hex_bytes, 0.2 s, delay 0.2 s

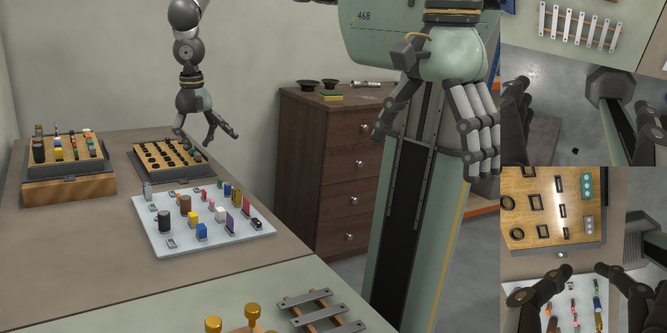R -128 340 1020, 6 100 3, 91 -7 41, 27, tips 0 -23 145, 23 103 129, 0 21 147, -23 99 133. L 228 161 492, 1 100 -1, -55 1 84, 126, tips 0 76 145, 23 -74 147, 0 -74 147, -23 -74 147. Base. Camera 433, 1 37 93, 100 -3 0

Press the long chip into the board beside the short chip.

5B2835822800800800CB18008008008008008008008008008008008008027FB802800800800000800800800800800800800800800800800800800800800
